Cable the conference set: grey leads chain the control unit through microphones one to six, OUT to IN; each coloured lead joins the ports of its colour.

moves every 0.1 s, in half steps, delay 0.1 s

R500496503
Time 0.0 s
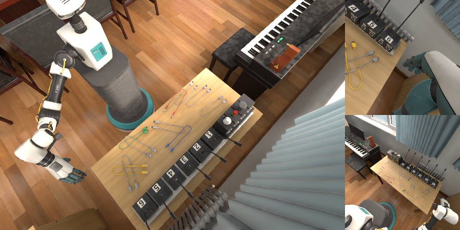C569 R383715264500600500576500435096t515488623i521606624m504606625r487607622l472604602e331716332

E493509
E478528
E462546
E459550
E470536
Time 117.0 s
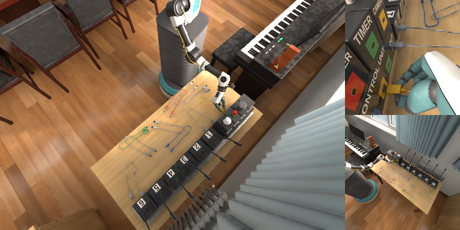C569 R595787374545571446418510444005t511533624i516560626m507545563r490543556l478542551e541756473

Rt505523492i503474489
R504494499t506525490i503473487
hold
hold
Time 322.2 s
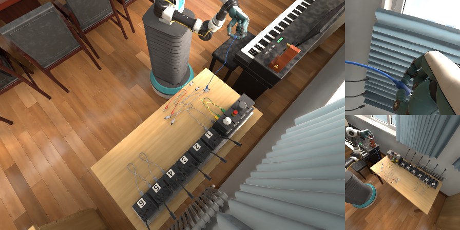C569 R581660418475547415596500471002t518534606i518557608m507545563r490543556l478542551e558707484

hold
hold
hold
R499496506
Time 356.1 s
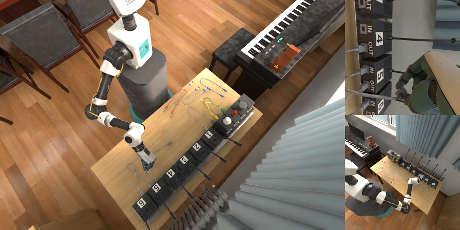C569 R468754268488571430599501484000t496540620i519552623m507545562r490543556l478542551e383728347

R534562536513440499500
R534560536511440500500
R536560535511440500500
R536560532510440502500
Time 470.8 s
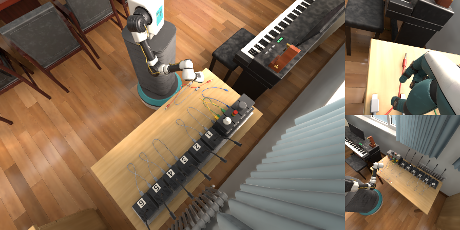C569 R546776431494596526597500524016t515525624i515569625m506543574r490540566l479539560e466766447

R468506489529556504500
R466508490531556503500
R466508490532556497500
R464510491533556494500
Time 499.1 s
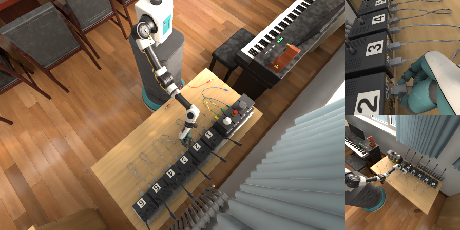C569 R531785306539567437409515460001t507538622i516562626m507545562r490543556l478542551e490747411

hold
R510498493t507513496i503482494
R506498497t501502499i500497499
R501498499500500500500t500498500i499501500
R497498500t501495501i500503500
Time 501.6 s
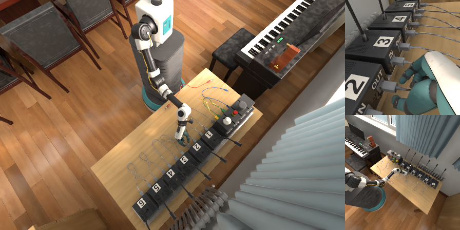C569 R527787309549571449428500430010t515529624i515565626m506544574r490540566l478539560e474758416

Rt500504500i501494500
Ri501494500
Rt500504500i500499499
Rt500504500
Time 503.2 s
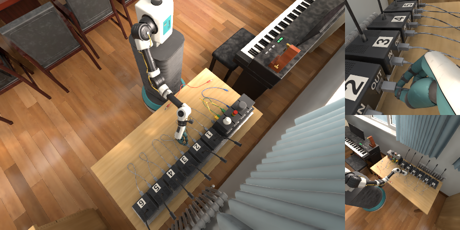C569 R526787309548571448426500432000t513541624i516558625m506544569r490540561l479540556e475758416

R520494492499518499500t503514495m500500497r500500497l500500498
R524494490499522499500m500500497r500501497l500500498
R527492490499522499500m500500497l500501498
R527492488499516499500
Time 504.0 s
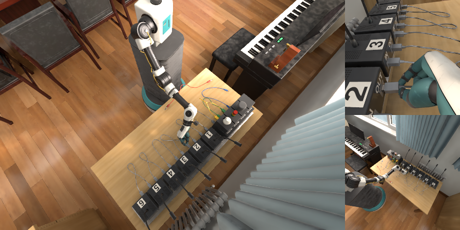C569 R528787309536572441414500448000t508546622i515561626m507544563r490542557l478541551e486752414

hold
hold
R527492485
R530490485
R531490483
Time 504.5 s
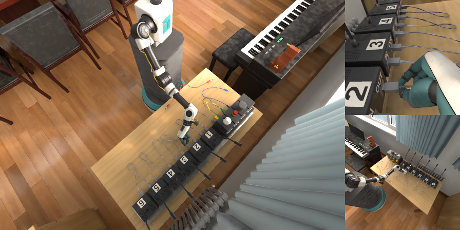C569 R528787309535572441414499449000t508547622i515562626m507545563r490542556l478542550e487751414

hold
hold
R526492486
R521492490
R524492490
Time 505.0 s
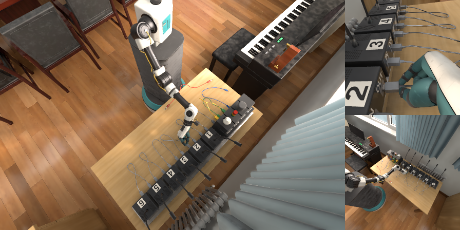C569 R528787309535572440414499449000t508547622i515563626m507545563r490542556l478542550e487752414

R528492489
R530490485
R529490481
R533490482
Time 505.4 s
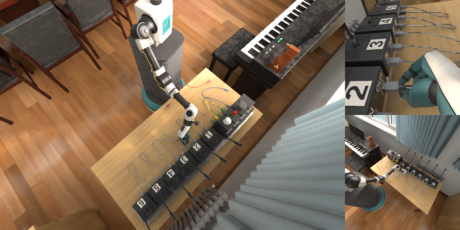C569 R528787309535572440414499449000t508547622i515563626m507545563r490542556l478542550e487751414

R537490483
R538490482
R536490479
hold
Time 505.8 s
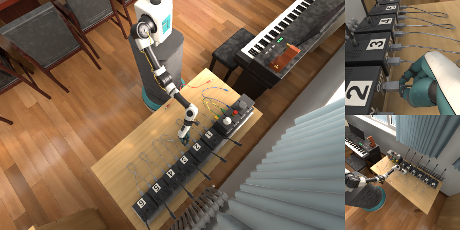C569 R529787309534573440414499449000t508548621i515564626m507545563r490542556l478542550e488750414

hold
hold
R519492485497496497500t508504499i503482495l500500501
R504494490499498499500t507494501i502491497m500500503r500499504l501498502
R499496493t507482503i501501499m500497507r500498508l501497505
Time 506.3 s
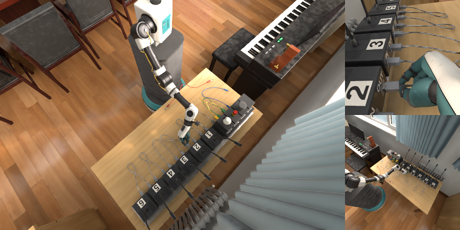C569 R529787309534573440413499450000t508547622i515563626m507545563r490542556l478542551e488751414

R496496496500498500500t507480503i500505500m500497508l501498507
Rt507478503i499507500m499500507l500499506
R501496499t509479503i499505500r500500502
R503496500499494499500t511482503i500502500m500500502r500500502
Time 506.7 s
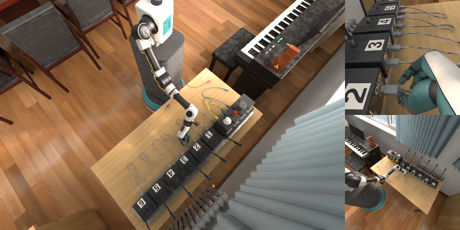C569 R527787309533573441414499450007t509533622i515567625m506543572r490540564l478539558e486752414

R503496500497490497500t511485502m500500502r500500502
R496498504497482497500t501500500i500499500m500500501
R491496508497478497500t497507500
R489496508497474497500t496508500
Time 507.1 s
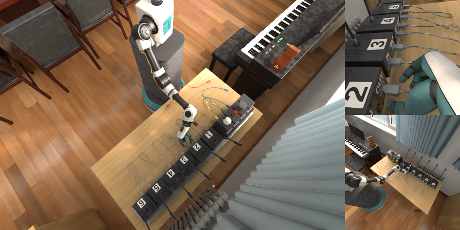C569 R528787308539572443418499443022t518519625i515568625m506543574r490540566l478539559e481755415

R490494507497476497500
R494496506499480499500
R499496504499486499500
R500496503
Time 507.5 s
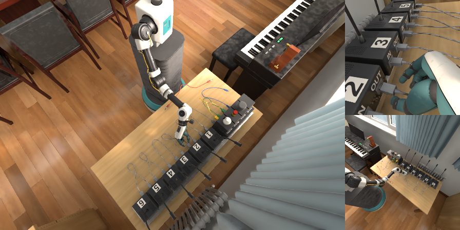C569 R526787310548571448427500432015t515526625i515568625m506543574r490540566l478539559e474758416

R497498503500498500500
hold
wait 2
Rt500505500i500495500
hold
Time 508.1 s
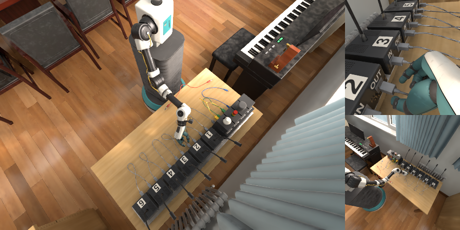C569 R526787310549571449428500430015t515526625i515568625m506543574r490540566l478539559e473758416

Rt500505500i500495500
Rt500505500i501494500
Rt500505500
Rt499505500i500494500
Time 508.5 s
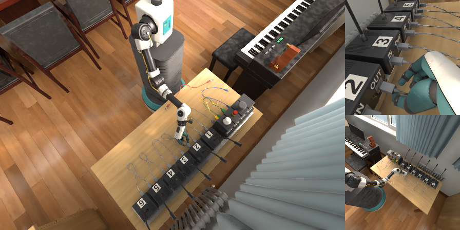C569 R526787310549571449428500430004t515533625i516560626m506543574r490540566l478539559e473758416

Rt500506500i500495500
Rt500506500i500494500
Rt500500499i501494499
Rt500508498i501492498r500500499
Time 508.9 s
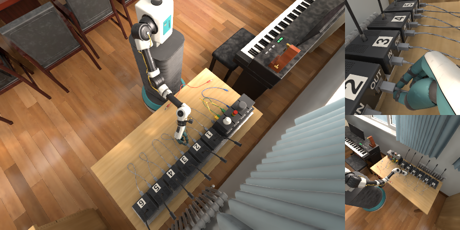C569 R526787310549571449428500430000t515537625i516556627m506543574r490540566l478539559e473758416

R501496501t501513496i502488496m500500497r500500497l501501498
Rt501511497i502491497
R503494500500504500500m500500497r500500497l501501497
R504492496500508500500t501511497i502489497m500500497r500500497
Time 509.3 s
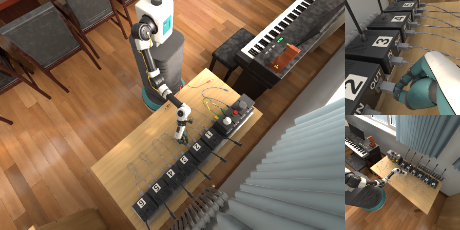C569 R526787310549571449428500431000t515538625i516555626m506543571r490540563l479540557e473758416

R510492490500518500500t501513496i501488496m500500497r500500497l500500498
R519492488499526499500t502514496i502486495m500500497r500500497l500500498
R524492488499530499500t503516495i503484494m500500497l500500498
R528492489499532499500t505516495i503483494m500500497r500501497l500501498
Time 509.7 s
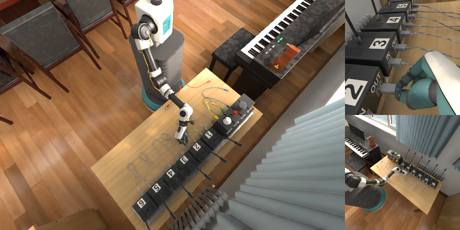C569 R526787309542571444420500440000t511540624i516555627m506544568r490540560l479540554e481755415

R528490486497526500500t506516495i503481493m500500497l500501498
R527490485497518500500m500500497r500501498l500501498
R526490483i504479492m500501498r500501498
R524490482497502497500l500501499
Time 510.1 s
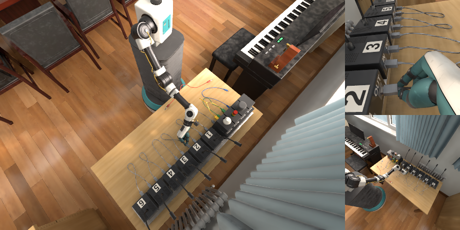C569 R527787309531572438411499455000t508544623i515558627m506544564r490541557l478541552e489750413

hold
Rm500501499r499502499
hold
hold
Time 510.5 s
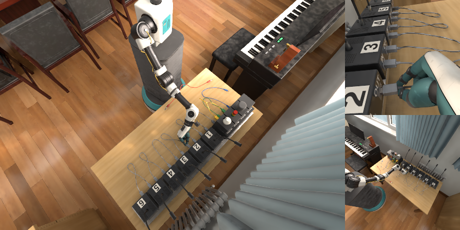C569 R527787309529573438410499456000t509544623i518558627m506545562r490543556l478542551e490749413

R527488482
R530488485
R531488483
hold
hold
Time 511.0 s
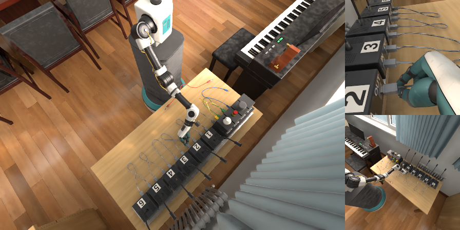C569 R528787309529573438410499457000t509545623i518559627m506545562r490543556l478542551e490749413

R528488486
R527488490
R530488490
R533488491
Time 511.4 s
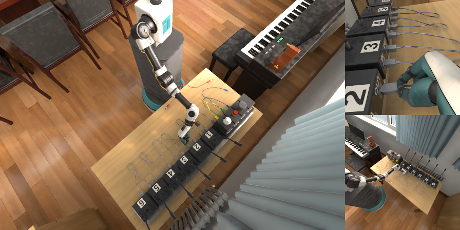C569 R528787309529572437410499457000t510546623i518560628m506545562r490543556l478542551e490749414

R531486483
R530486479
R534486481
R540486484
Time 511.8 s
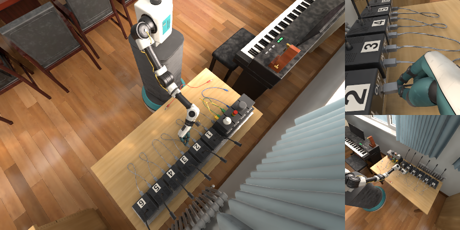C569 R528787309528573437410499457000t509547622i518561628m506545562r490543556l478542551e491748413

R538486482
R536486479
hold
hold
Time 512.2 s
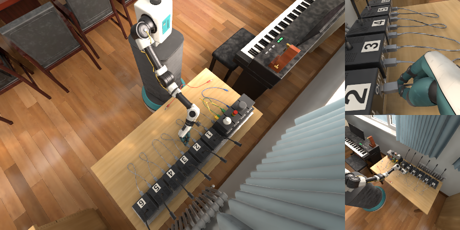C569 R528787309528573437409498458000t509548622i517562628m506545562r490543556l478542551e492748413

hold
R521488485497494497500t507506498i502477493m500499501r500499501
R509492492499498499500t506495501i500489496m500500502r500498504l501498503
R502494493t506483502i499502498m500497507r500498507l501498506
R500496497500498500500t506480502i498507498m500500508r500498508l501498507
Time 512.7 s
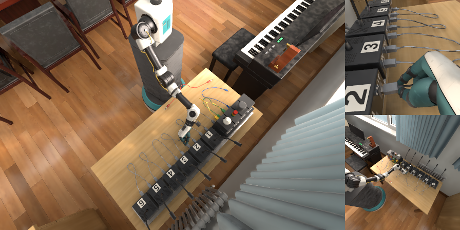C569 R528787309527573437409498458000t509545622i516560627m506544566r490541560l478540554e491749413

R500494500t507478503i498509498m500500508
R500494500t509478503m500500505
R501494499497492497500t511481503i500502500r500500502l500500501
R499496499499486499500t506492501
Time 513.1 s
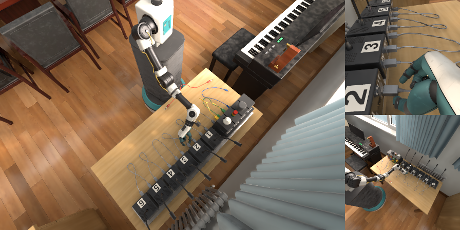C569 R528787309529573438410498456020t517521624i515569625m506543574r490540565l479539559e489750414

R493498504499476499500t499503500
R490496507499468496500t497507500
R489494506499466496500
R490494504497466497500
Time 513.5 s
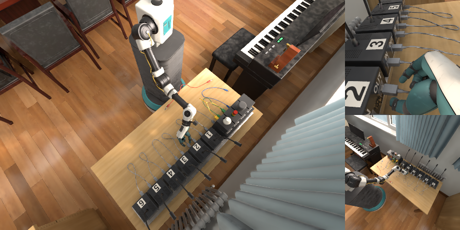C569 R527787309541572444419500441016t516525625i515568625m506543574r490540566l478539559e480756416

R496494504497474497500
R497496506499482499500
hold
R499496501500496500500
